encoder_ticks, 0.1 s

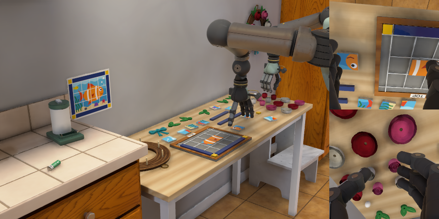R joints 100 33 -126 61 -66 22 39, 654 -361 825, 1 1 -100, 15 99 1, 39, tips 0 -29 145, 23 27 146, 0 27 146, -23 27 146. L joints 99 28 -113 106 -70 2 85, 490 125 816, 0 0 -100, -13 99 0, 126, tips 0 75 145, 23 -74 146, 0 -73 147, -23 -74 147. Torso joints 672. Base. Camera -526 1436 1410, 72 -62 -32, -66 -75 -3
3189,2427,617,2745,1298,2293,2489,39,0,-29,145,23,27,146,0,27,146,-23,27,146,3174,2365,760,3256,1256,2072,3012,126,0,75,145,23,-74,146,0,-73,147,-23,-74,147,672,0,0,2048

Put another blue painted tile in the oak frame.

3189,2427,617,2744,1298,2293,2489,39,0,-30,145,23,28,146,0,28,146,-23,28,146,3178,2363,756,3251,1259,2076,2964,120,0,68,145,23,-67,146,0,-66,147,-23,-67,147,672,0,0,2048
